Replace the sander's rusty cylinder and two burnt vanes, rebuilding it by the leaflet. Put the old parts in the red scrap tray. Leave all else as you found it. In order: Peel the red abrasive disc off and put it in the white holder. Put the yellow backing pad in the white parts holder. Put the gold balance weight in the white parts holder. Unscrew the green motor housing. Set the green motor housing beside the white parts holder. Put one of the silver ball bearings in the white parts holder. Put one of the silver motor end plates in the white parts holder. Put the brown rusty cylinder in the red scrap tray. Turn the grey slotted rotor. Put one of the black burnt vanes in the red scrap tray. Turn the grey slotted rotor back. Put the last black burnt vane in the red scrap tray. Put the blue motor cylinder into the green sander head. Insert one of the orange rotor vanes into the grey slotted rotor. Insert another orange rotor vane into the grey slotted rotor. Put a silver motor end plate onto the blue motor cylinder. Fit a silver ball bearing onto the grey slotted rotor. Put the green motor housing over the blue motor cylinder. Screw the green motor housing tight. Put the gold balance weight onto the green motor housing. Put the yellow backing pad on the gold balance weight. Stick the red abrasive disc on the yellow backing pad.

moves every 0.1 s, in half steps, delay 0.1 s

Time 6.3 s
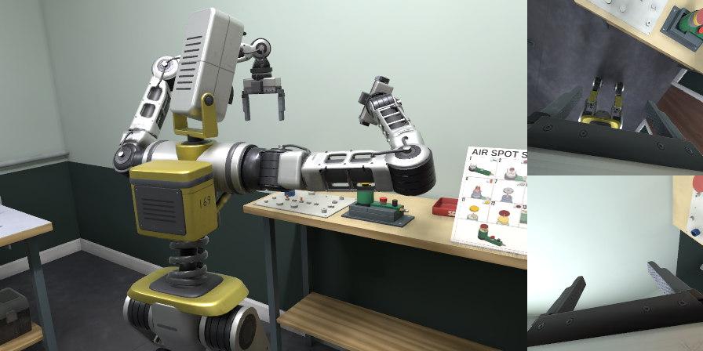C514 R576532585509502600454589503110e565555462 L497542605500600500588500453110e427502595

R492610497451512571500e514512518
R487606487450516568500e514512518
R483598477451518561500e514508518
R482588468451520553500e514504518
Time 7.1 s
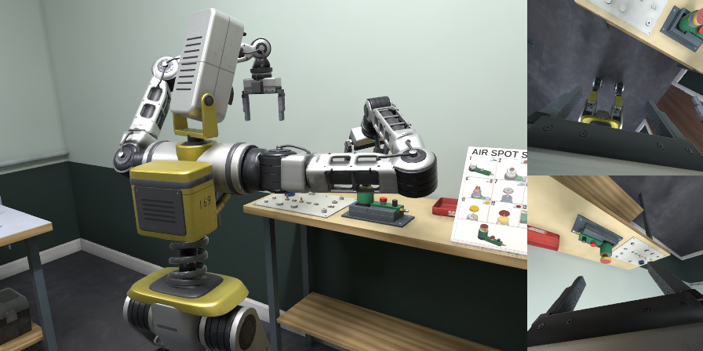C514 R570573574501574567401511490110e570558469 L497542605500600500588500453110e427502595

R486540446456528524500e509496517
R489532446458528518500e508496519
R492526445461526515500e507498518
R493520447464524510500e506498515
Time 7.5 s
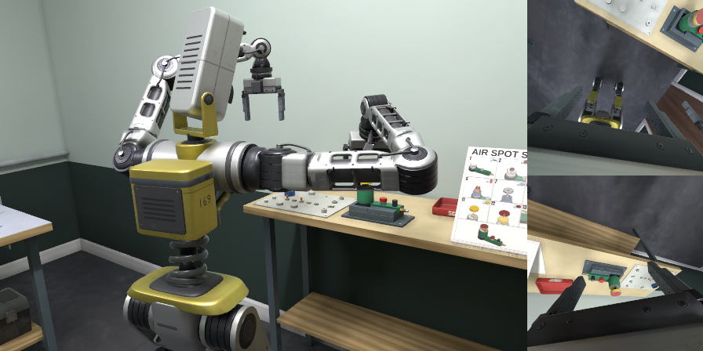C514 R567581562498592539401494511110e571558473 L497542605500600500588500453110e427501595

R495512451467522507500e506498515
R497508455469520504500e502482507 Le500500500
R498504460473518502500e499482504
R499502456472520501500e499484502
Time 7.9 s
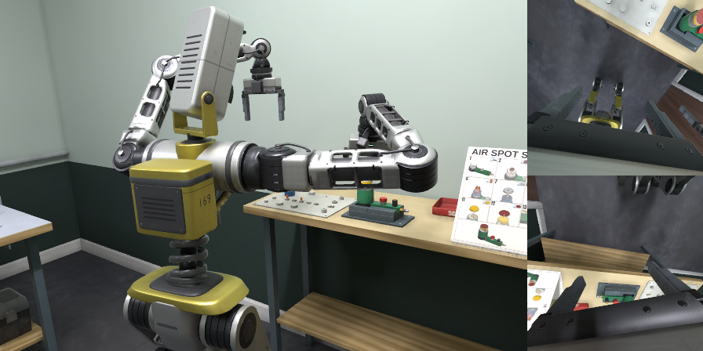C514 R566584553498598519404493526110e572557475 L497542605500600500588500453110e427501595

R500500454472522501500e499484502
R502496464478516499500
R501498478487510500500
R500500487492506501500
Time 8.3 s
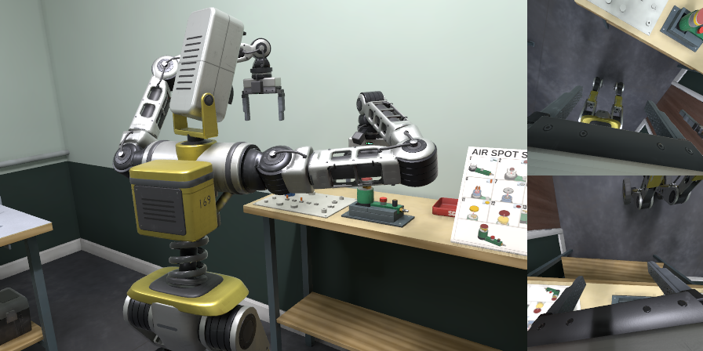C514 R566584545500600503408499539110e572554476 L497542605500600500588500453110e427502595

hold
R500500500498500499500
R500500500
hold
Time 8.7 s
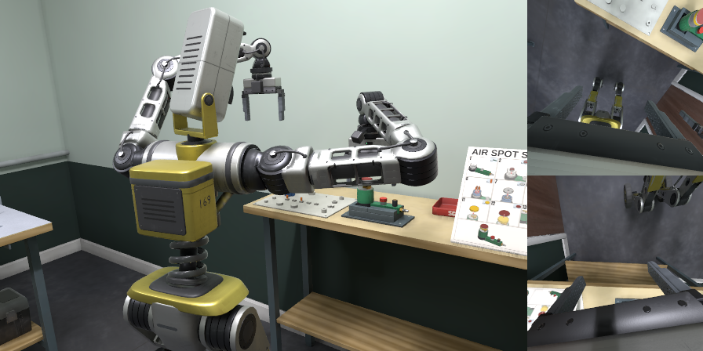C514 R566584544500600500409500541110e572554476 L497542605500600500588500453110e427502595

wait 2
L502502497498500499500
L510506490494500495500
L517510481489498491500
L525512471483496489500
